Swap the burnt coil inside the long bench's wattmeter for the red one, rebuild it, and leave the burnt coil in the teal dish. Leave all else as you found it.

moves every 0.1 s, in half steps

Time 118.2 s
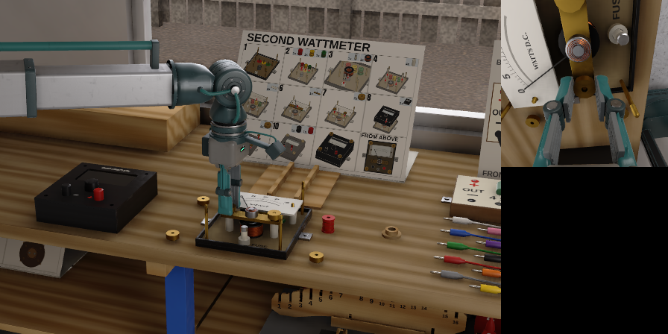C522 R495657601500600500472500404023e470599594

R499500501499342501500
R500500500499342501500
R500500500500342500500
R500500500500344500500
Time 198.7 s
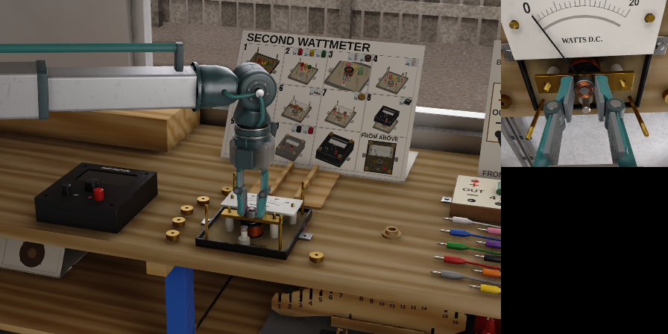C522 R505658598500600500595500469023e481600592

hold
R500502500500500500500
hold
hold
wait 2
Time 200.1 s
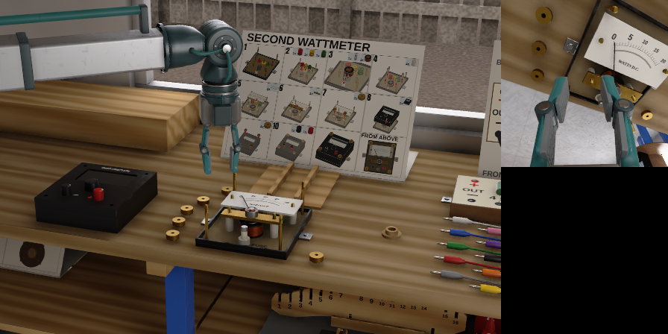C522 R488642611500600500598500520036e467585601

R394576583500446500500
R414598566501446501500
R444606543500446503500
R468592525501448501500
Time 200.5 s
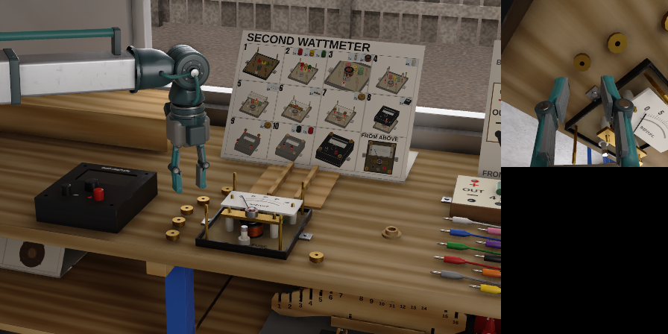C522 R474658622500600500587500549036e452598611

R487560510500462500500
R496530504
hold
hold
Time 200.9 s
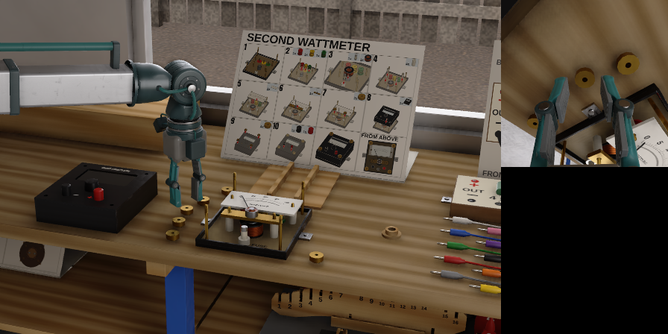C522 R473663622500600500580500560036e450604613

hold
R500512500
R500522500
R500530500
R500528500
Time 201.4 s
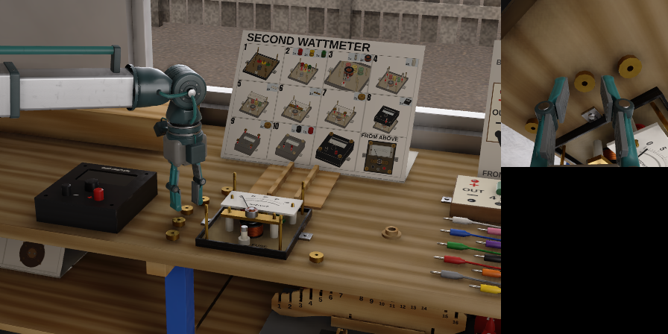C522 R473666623500600500580500560036e450607613

R500518500
hold
hold
R500500500500500500477
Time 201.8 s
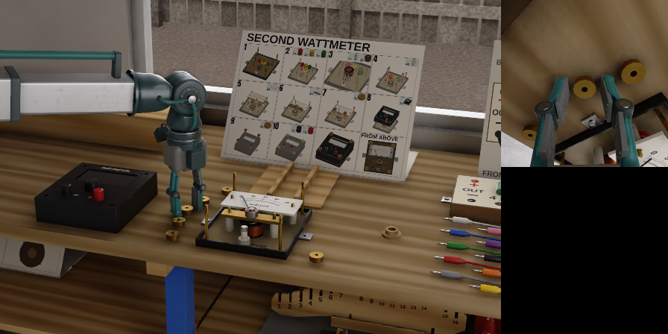C522 R473668623500600500580500560036e450609613

hold
hold
hold
hold
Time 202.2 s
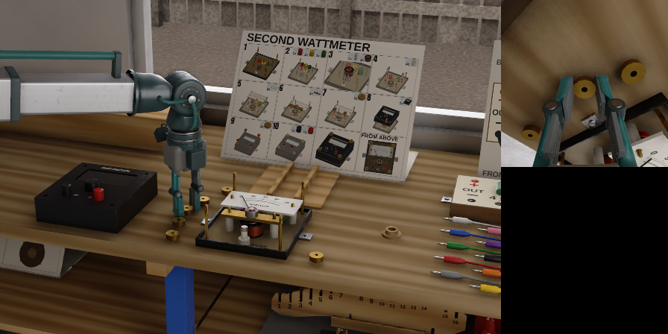C522 R473668623500600500580500560024e450609613

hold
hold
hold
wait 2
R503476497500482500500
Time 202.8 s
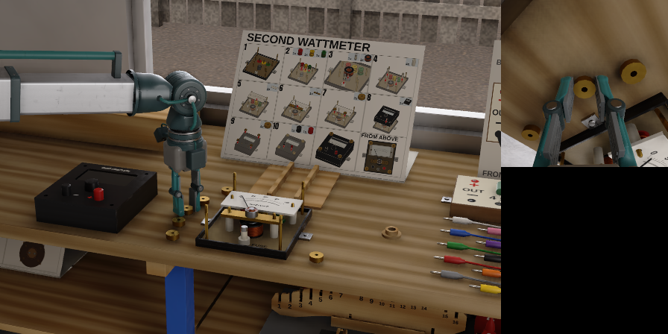C522 R473668623500600500580500560024e450609613

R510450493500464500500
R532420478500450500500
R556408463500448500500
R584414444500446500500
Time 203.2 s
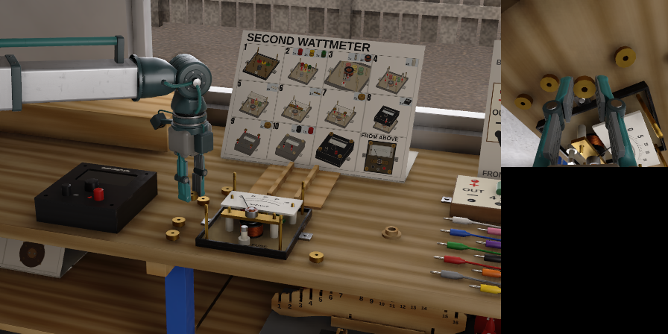C522 R477658620500600500564500577024e454600610

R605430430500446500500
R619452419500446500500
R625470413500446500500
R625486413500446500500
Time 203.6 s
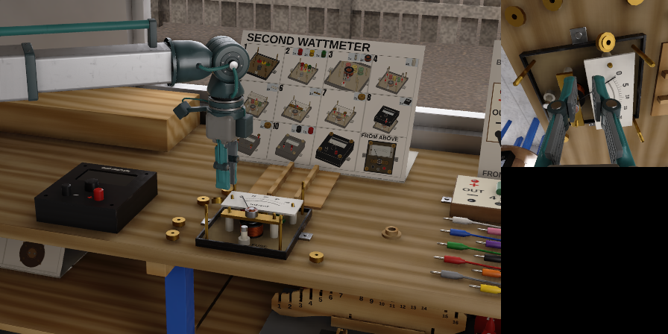C522 R496648607500600500538500593013e472591600

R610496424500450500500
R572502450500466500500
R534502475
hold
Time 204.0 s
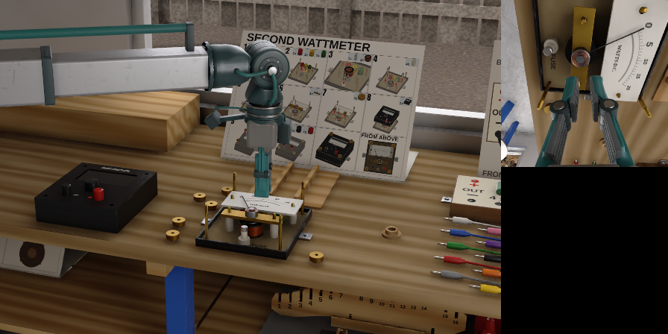C522 R510648598499600501516500599013e486591591

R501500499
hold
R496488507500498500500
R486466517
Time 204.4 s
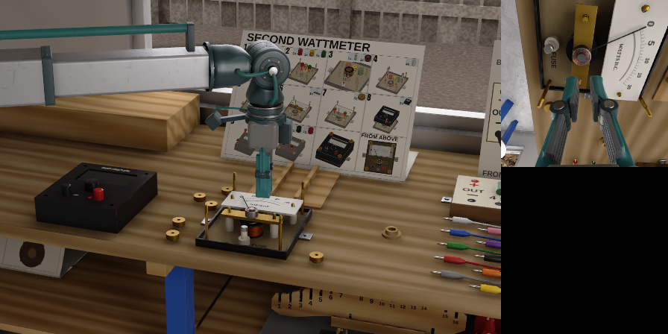C522 R510647597500600500515500599013e486590591

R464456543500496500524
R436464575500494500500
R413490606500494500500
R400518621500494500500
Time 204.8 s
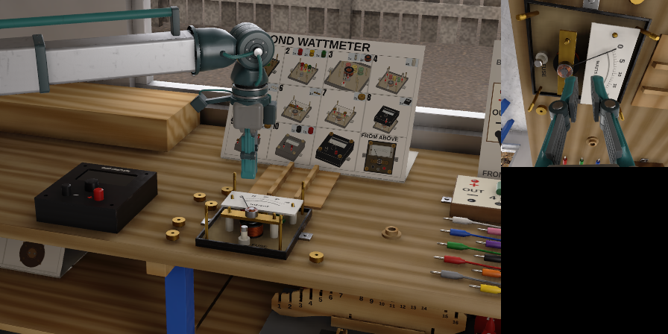C522 R502642608500600500512500599018e478585600

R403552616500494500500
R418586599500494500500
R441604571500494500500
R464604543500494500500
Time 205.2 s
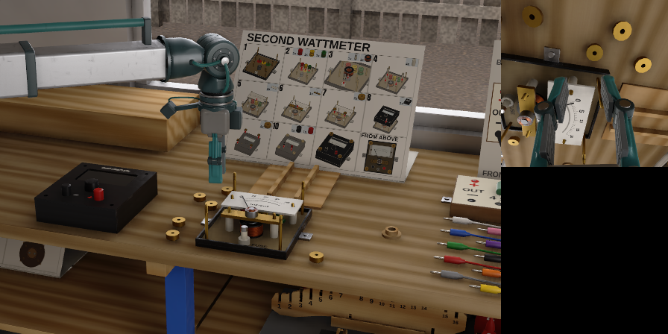C522 R487653625500600500509500600037e464596615

R483580522
R494546508
R499520501500498500500
R500504500
